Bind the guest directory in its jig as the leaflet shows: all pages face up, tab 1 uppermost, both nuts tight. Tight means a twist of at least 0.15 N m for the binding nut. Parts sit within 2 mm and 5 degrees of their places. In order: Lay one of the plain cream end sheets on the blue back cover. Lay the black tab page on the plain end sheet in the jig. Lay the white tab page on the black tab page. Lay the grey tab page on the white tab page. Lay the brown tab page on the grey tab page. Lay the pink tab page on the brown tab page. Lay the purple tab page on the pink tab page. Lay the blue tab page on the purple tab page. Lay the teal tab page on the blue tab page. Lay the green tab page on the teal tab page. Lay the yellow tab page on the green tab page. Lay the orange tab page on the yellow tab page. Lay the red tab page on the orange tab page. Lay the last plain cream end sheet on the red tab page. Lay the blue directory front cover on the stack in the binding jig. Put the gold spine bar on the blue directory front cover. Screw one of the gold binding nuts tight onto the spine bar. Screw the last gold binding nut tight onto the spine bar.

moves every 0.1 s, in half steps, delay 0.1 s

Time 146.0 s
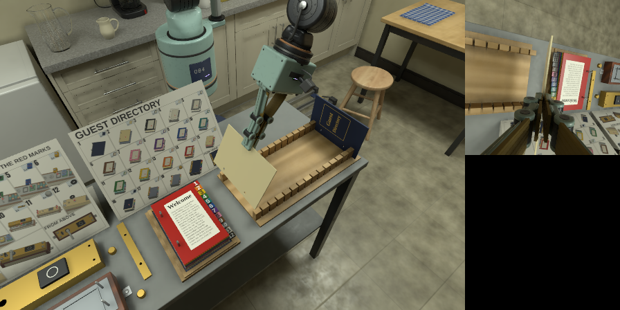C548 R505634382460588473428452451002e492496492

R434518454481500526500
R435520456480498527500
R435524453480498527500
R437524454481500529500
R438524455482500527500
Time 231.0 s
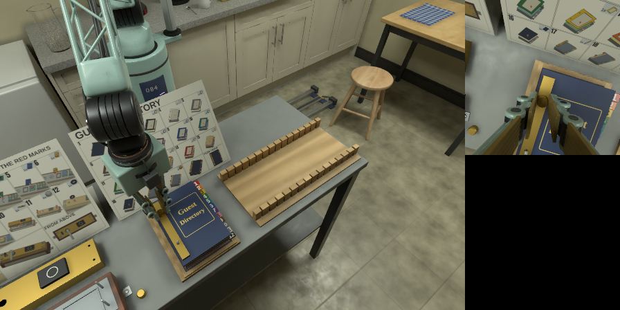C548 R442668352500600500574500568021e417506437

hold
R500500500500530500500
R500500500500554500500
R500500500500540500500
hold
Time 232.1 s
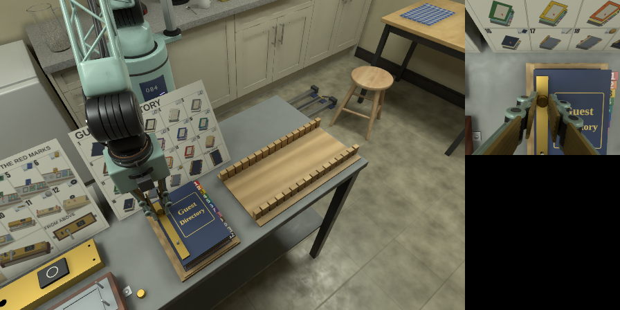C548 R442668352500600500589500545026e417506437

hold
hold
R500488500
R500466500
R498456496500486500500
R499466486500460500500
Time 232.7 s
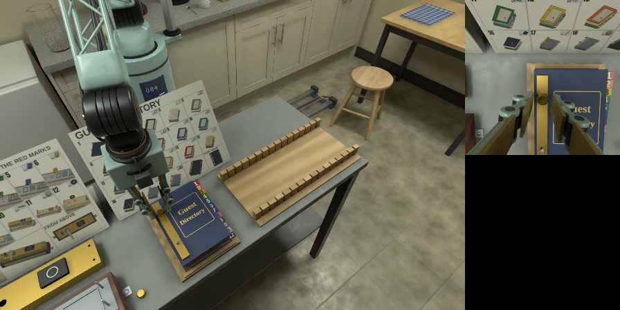C548 R441663352500600500589500546034e416504439

R497486476502438501500
R495496472502428501500
R493502471500422500500
R493504471500422500500
R495502469498422499500
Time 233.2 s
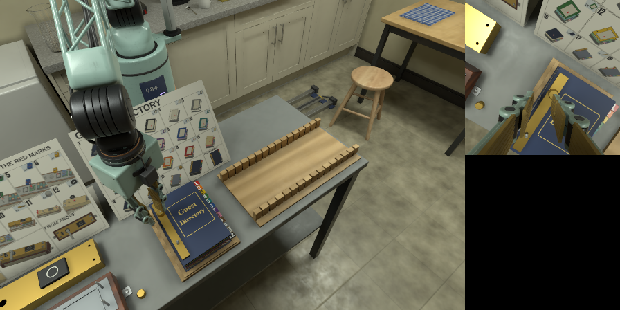C548 R440660345500600501545500589034e415505437

R496502471498422499500
R495502472498422499500
R496502471499424502500
R495502469499424502500
R496502471498422499500
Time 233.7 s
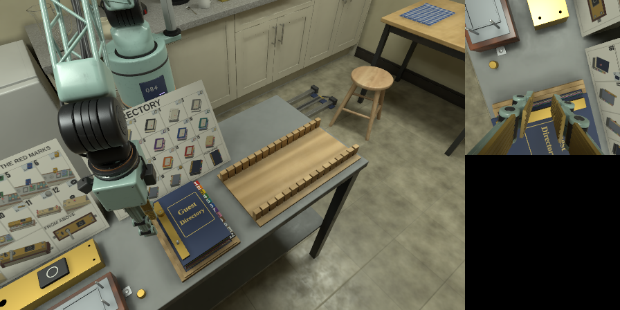C548 R439660337500600501474499597034e415510433

R495504472498422499500
R495502469498422499500
R495502469497422500500
R493502471499422502500
R495502472500424500500
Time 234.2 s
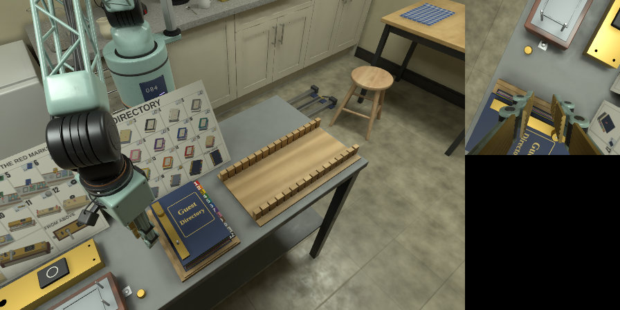C548 R438661329500600500415500553034e414516428

R496502471498424499500
R493502471498422499500
R496500471497422500500
R496504471497422500500
R496502471498422499500
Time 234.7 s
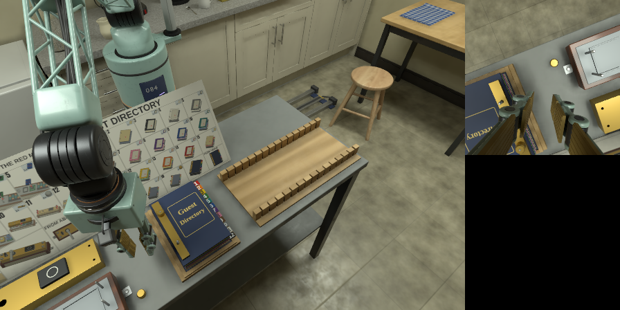C548 R436662321500600500402500483034e413522424

R495502469500424500500
R495504469500422500500
R495502472497422500500
R495502472497422500500
R496504471498422499500
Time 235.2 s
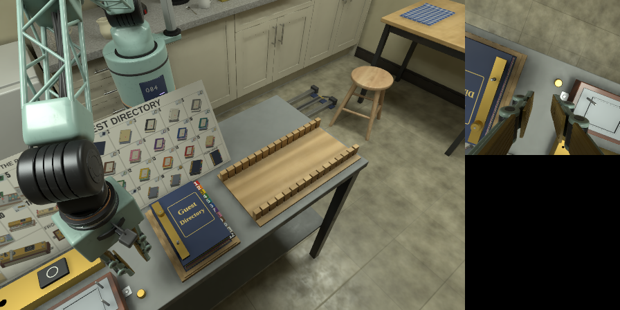C548 R435661314500600501433500426034e412530419

R495502469498424499500
R493502471498424499500
R496508471497422500500
R495524475499432502500
R497552482499452502500
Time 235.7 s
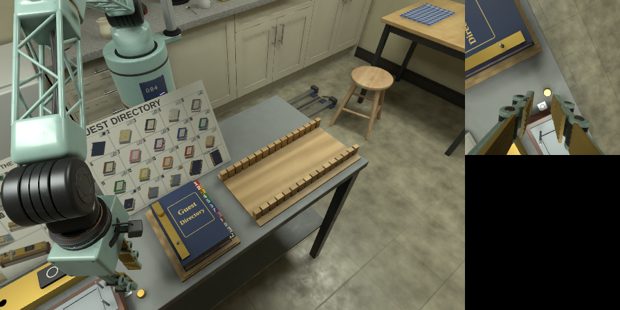C548 R434663305500600500507500400034e411538415

R498566487498472499500
R498554496
R500530500
R502514501
hold
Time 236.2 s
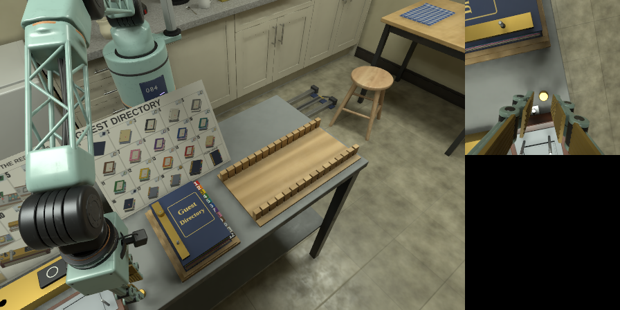C548 R433675303500600501525501403034e411547411

hold
hold
R500514500
R501528498
R501536498
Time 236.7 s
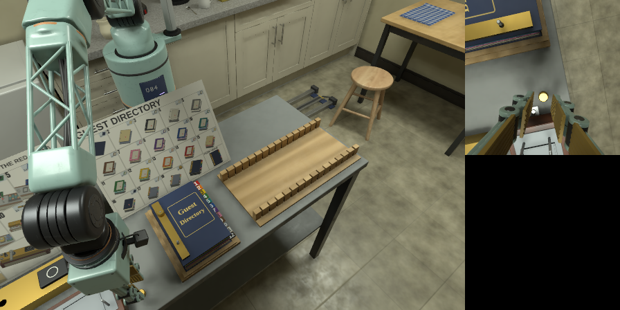C548 R433677303500600500525500403034e412547411

R501534498
R501528498
R501524498
R500514500
hold
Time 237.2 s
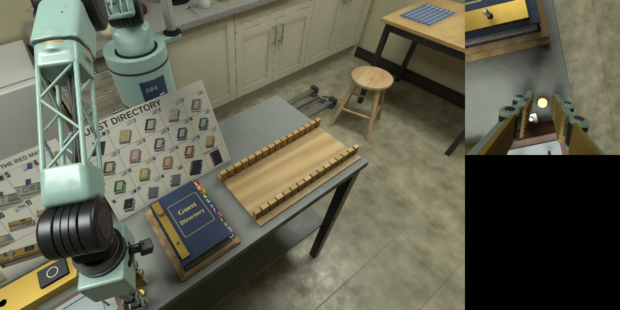C548 R434685303500600500525500403034e412552409

hold
hold
R500500500500500500466
hold
hold
hold
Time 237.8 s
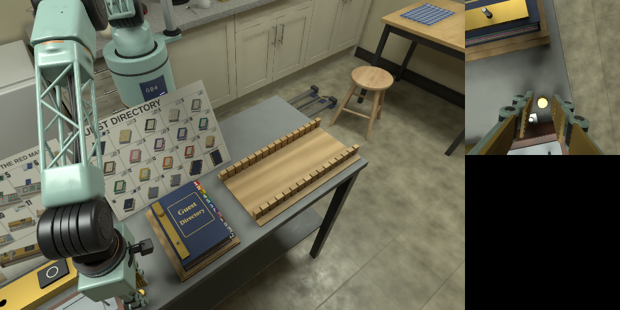C548 R433685303500600500525500403030e412552409

hold
hold
R500496500
R500478503
R503456505
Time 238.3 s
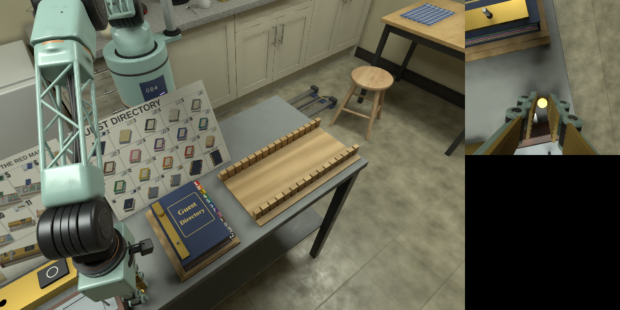C548 R433685303500600500525500403020e412552409

R508428509
R512412513502496501500
R519412527502476501500
R530428539502454501500
R537460549502438501500
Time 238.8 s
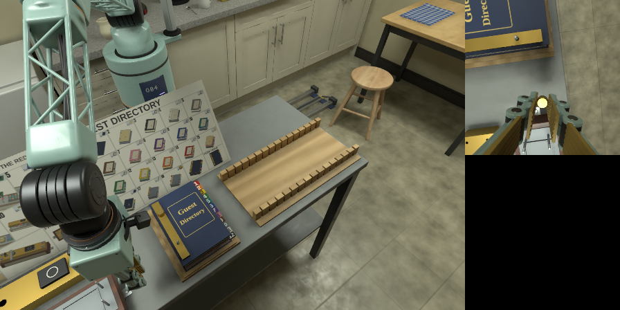C548 R437665308500600499537499407020e413538415

R540488552503428503500
R540504555504424501500
R538502554503424500500
R538500554501424498500
R537500552503426500500
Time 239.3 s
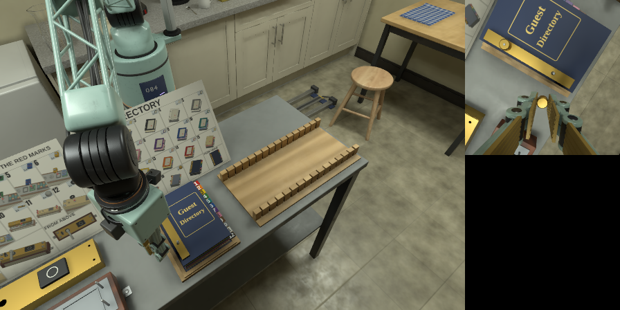C548 R448662322500600499587500451020e419525424

R534502550503430500500
R532502543503438500500
R524500533503454500500
R516500521503470500500
R507500511503486500500
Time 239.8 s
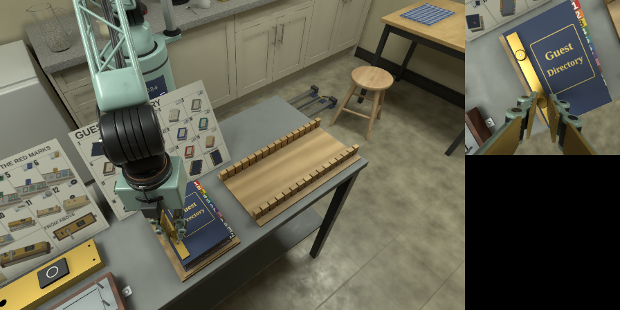C548 R455663333500600499600500502020e424518430

R503500503501496498500
hold
hold
R502502488500496500500
R502506479500492500500
